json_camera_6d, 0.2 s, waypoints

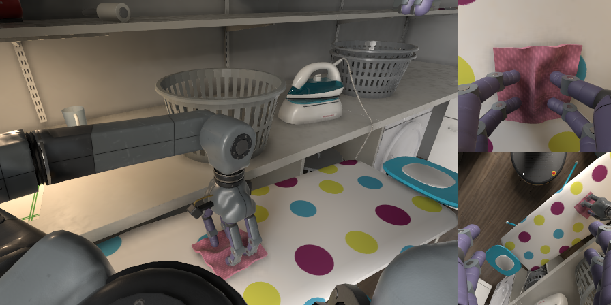R 319 -182 332, 1 88 47, -98 -8 17, 151, tips 22 -87 176, 22 87 176, -22 87 176, -22 -87 176. L 2 210 632, 1 88 47, -57 -38 72, 40, tips 22 30 176, 22 -30 176, -22 -29 176, -22 30 176. Camera 464, -1 -88 -47
{"right": {"position": [0.319, -0.182, 0.332], "rotation": [-0.192, 0.465, -0.864, -0.981, -0.085, 0.173], "gripper": 0.151, "thumb": [0.022, -0.087, 0.176], "index": [0.022, 0.087, 0.176], "middle": [-0.022, 0.087, 0.176], "ring": [-0.022, -0.087, 0.176]}, "left": {"position": [0.002, 0.210, 0.632], "rotation": [-0.820, 0.279, -0.501, -0.573, -0.383, 0.725], "gripper": 0.040, "thumb": [0.022, 0.030, 0.176], "index": [0.022, -0.030, 0.176], "middle": [-0.022, -0.029, 0.176], "ring": [-0.022, 0.030, 0.176]}}

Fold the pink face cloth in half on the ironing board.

{"right": {"position": [0.319, -0.182, 0.333], "rotation": [-0.192, 0.464, -0.864, -0.981, -0.085, 0.173], "gripper": 0.151, "thumb": [0.022, -0.087, 0.176], "index": [0.022, 0.087, 0.176], "middle": [-0.022, 0.087, 0.176], "ring": [-0.022, -0.087, 0.176]}, "left": {"position": [0.002, 0.212, 0.633], "rotation": [-0.819, 0.278, -0.501, -0.573, -0.383, 0.724], "gripper": 0.032, "thumb": [0.022, 0.026, 0.176], "index": [0.022, -0.025, 0.176], "middle": [-0.022, -0.025, 0.176], "ring": [-0.022, 0.026, 0.176]}}
